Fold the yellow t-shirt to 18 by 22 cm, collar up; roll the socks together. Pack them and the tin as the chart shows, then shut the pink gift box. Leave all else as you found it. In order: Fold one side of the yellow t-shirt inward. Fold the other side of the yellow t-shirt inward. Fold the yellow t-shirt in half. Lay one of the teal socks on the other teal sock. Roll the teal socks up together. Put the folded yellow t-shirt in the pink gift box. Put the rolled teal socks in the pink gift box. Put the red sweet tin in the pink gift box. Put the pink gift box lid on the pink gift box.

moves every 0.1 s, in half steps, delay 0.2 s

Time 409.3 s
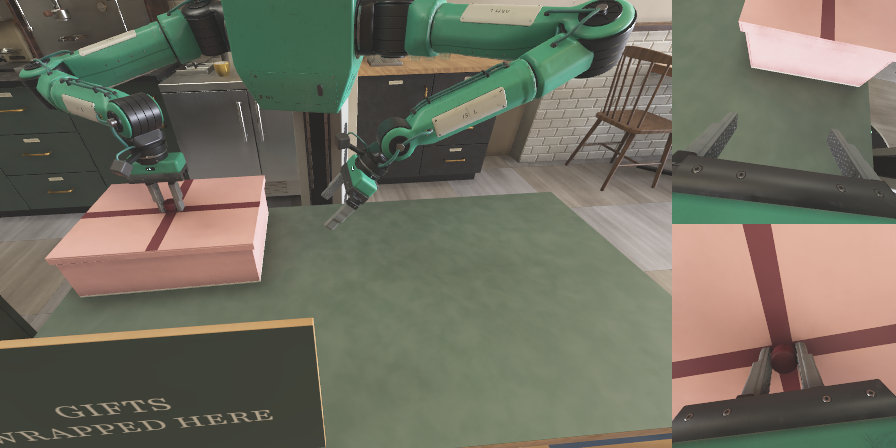C538 R402606401499600500400499492029e327549457 L492606397434575494491500600109e611524409

R501504501
R500504503
R500504503
R500504503
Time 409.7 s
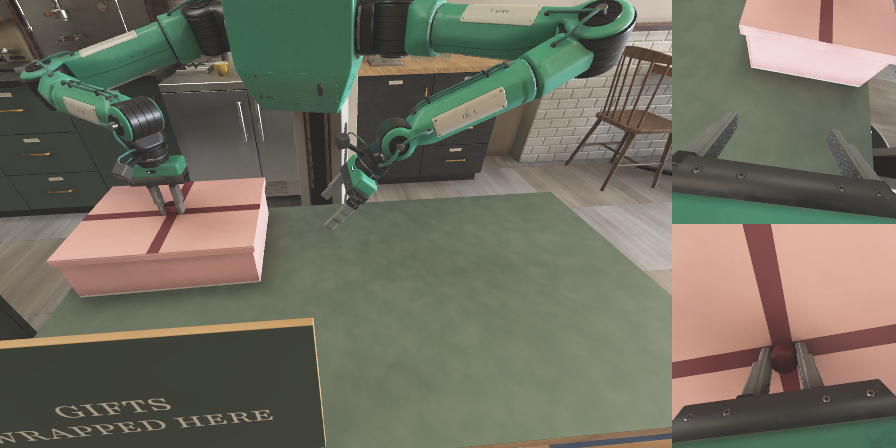C538 R402608401499600500400499492029e328549457 L492606397434575494491500600109e611524409

R500504503
R500504503
R501504501
R500504500
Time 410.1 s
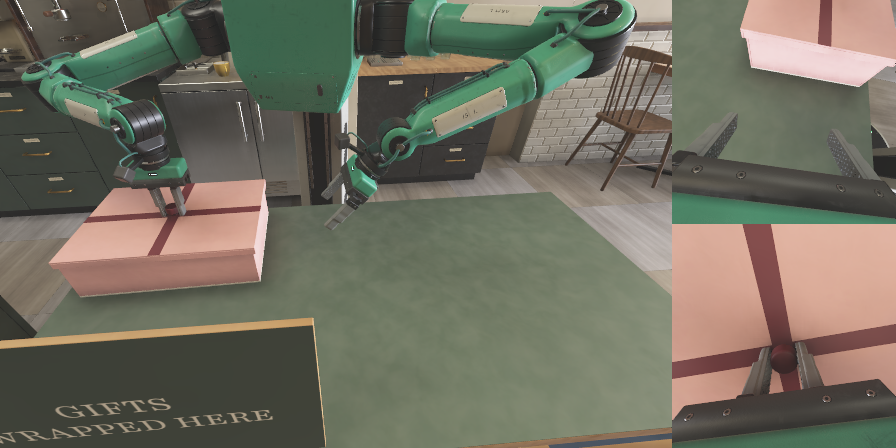C538 R402609401499600500400499492029e328550457 L492606397434575494491500600109e611524409

R499504501
R500504503
R500506503
R499498501
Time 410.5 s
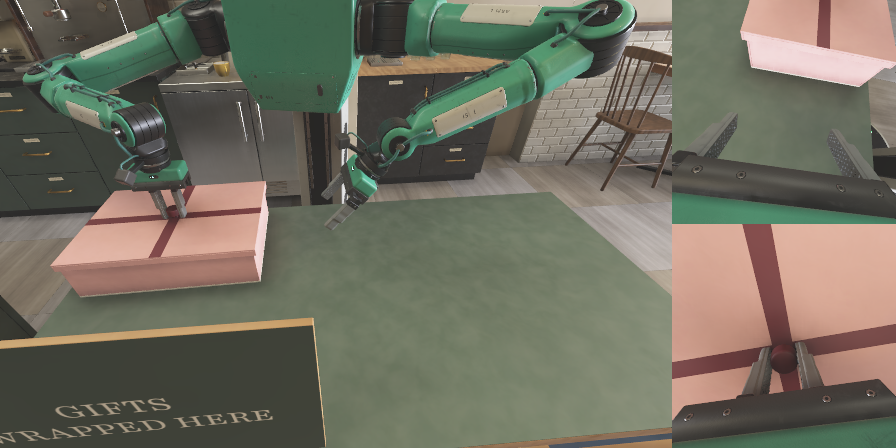C538 R402610401500600500400500492029e328550457 L492605397434575494491500600109e611524409

hold
hold
R500498503
hold
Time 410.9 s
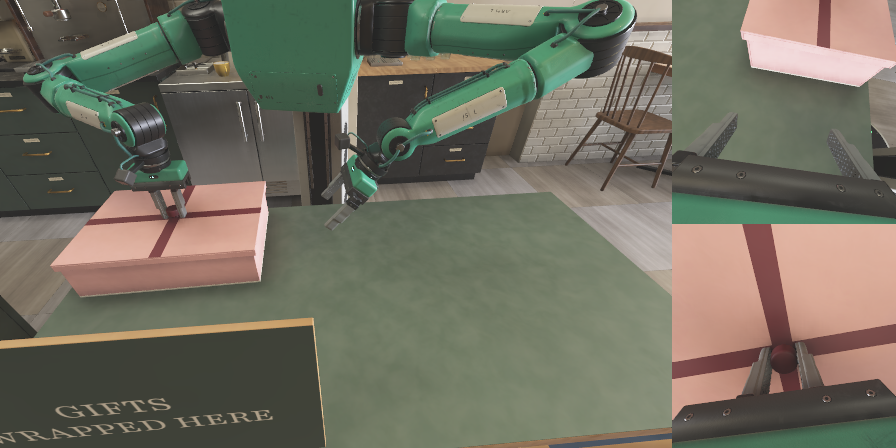C538 R402610401499600500400499492029e328550457 L492606397434575494491500600109e611524409

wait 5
R500498503500500500511
hold
hold
hold
R500498500500500500512
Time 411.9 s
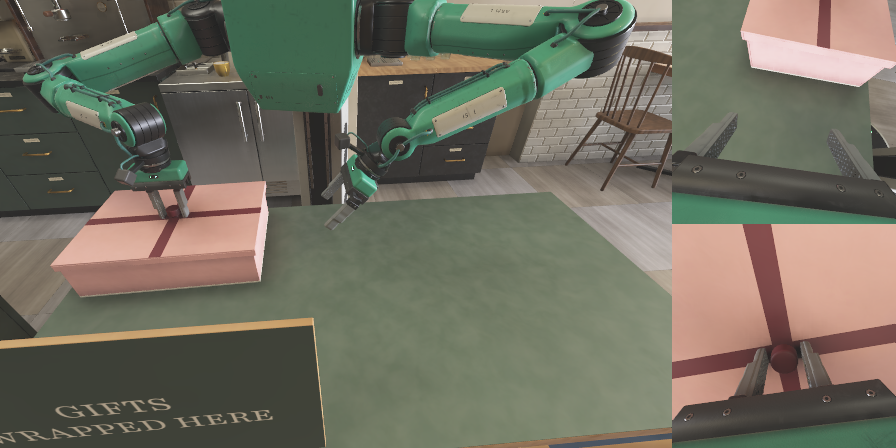C538 R402610402499600500400499492040e328550457 L492606397434575494491500600109e611524409

hold
R501496501
R500496503
hold
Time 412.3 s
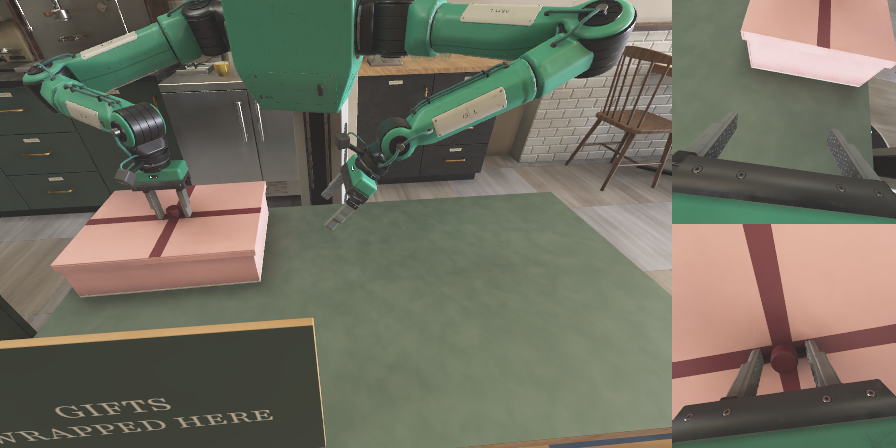C538 R402610401499600500400499492052e328550457 L492606397434575494491500600109e611524409

hold
hold
R500484500500500500504
R500470500500500500512
R499460501
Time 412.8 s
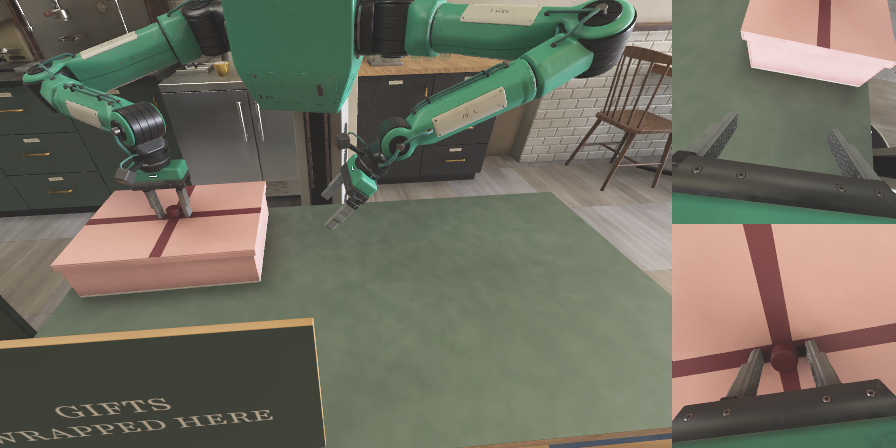C538 R402610401499600500400499492052e328550457 L492606397434575494491500600109e611524409

R497456503497500500506
R495450506496498499500
R486446512496494499506
R471444522496492499500
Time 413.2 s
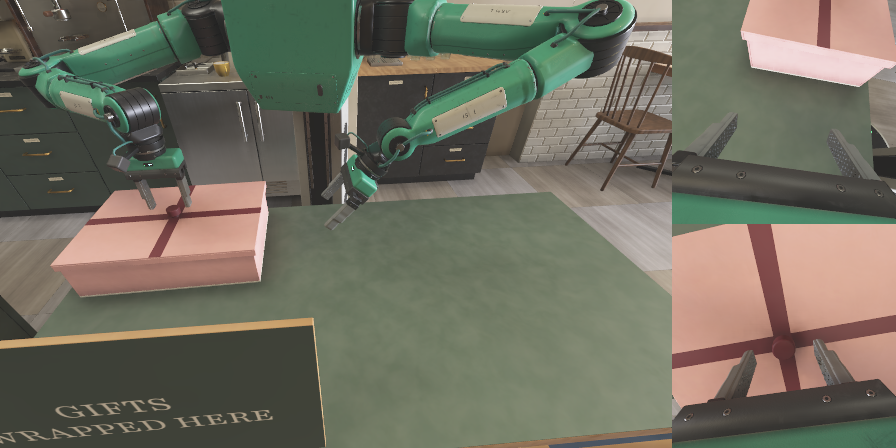C538 R401601401500600498400500492070e326546458 L492606397434575494491500600109e611524409

R458446532494492497506
R449456540493492496500
R445468541493490496504
R443476540491488497500
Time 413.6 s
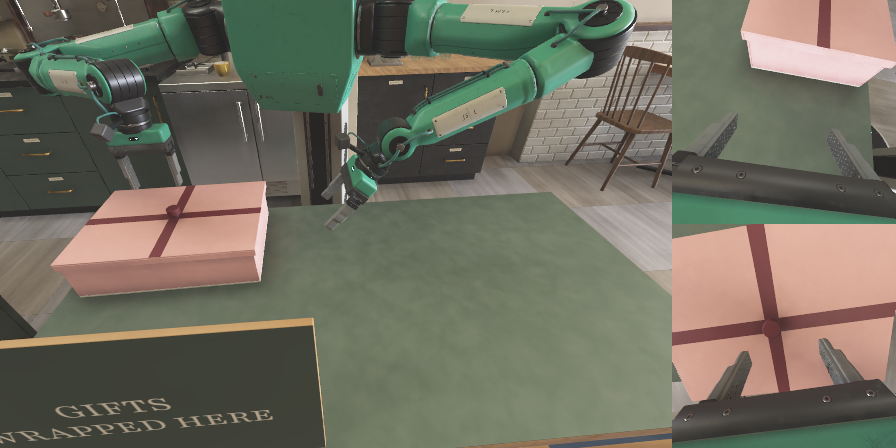C538 R396590406501600495401500487082e322541466 L492606397434575494491500600109e611524409

R443482540489488497505
R440484543489488497500
R439484544489488497504
R436486544487486499500
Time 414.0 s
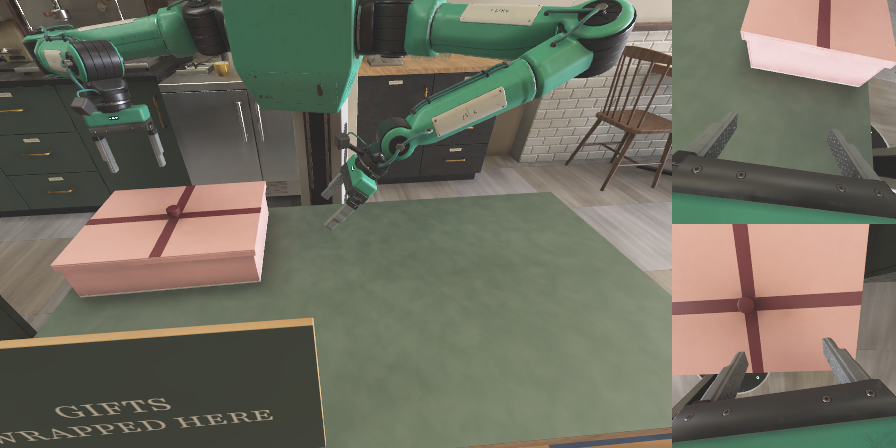C538 R383585414504599488402502478091e315535487 L492606397434575494491500600109e611524409

R436488544489486497504
R436490544489488497500
R436490544489490497504
R436492544489490497500
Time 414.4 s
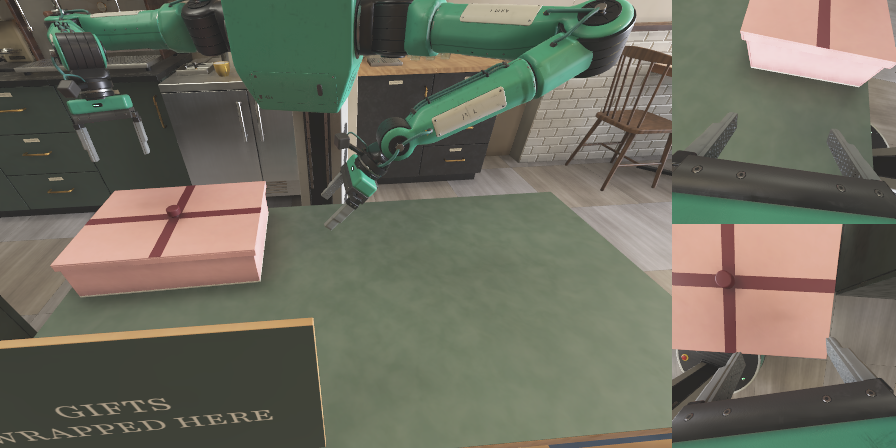C538 R367581425508597478406500467099e315525520 L492605397434575494491500600109e611524409

R438492543490488499503e529472594
R442494541490490499500
R446496537490492499500
R451496534493492499500
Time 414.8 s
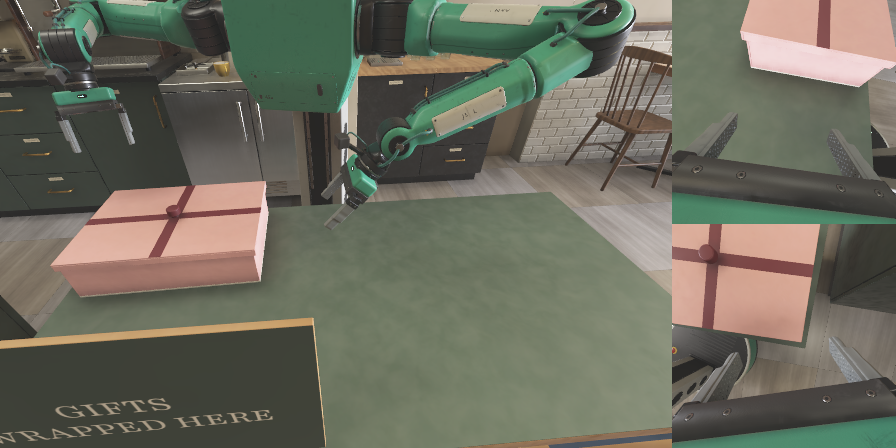C538 R354580434511595472409499460106e320519538 L492605397434575494491500600109e611524409

R456496530493492499504
R462498525494494500500
R472498521497496500500
R486498512
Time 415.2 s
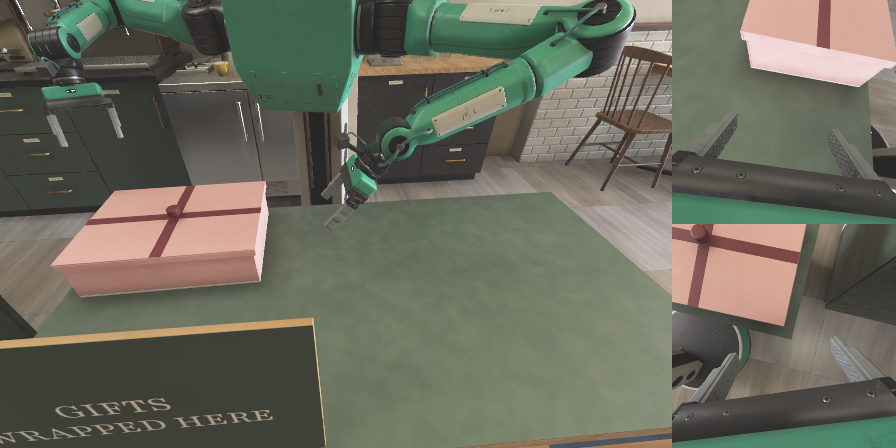C538 R342579442514593466412496453110e328514553 L492606397434575494491500600109e611524409

hold
R501498501
hold
hold
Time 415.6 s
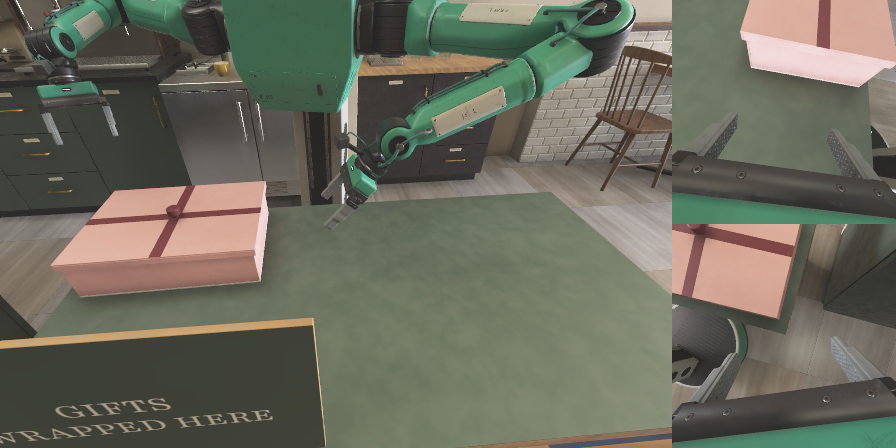C538 R339579444515593466412496452110e329513555 L492606397434575494491500600109e611524409

hold
hold
hold
hold
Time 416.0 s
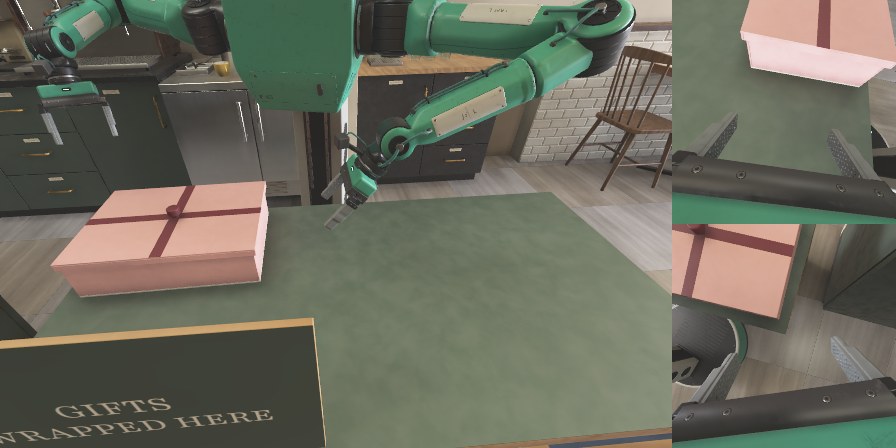C538 R339579444515593466412496452110e329513555 L492605397434575494491500600109e611524409

hold
hold
hold
hold
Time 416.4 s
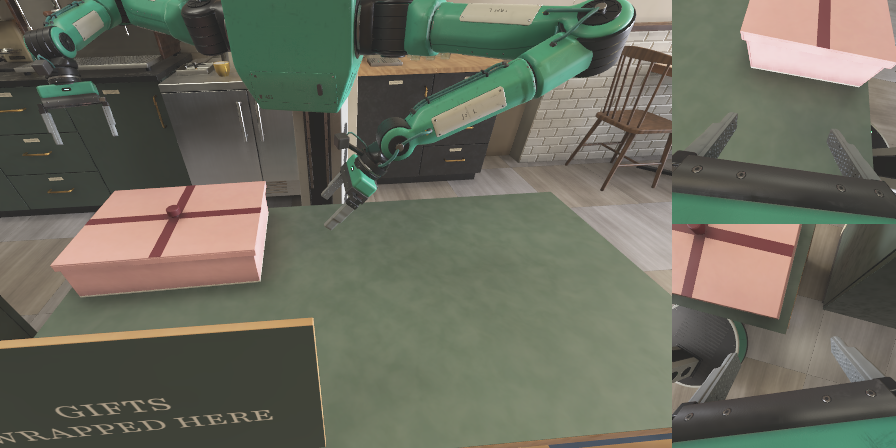C538 R339579444514593466412496452110e329513555 L492605397434575494491500600109e611524409

done
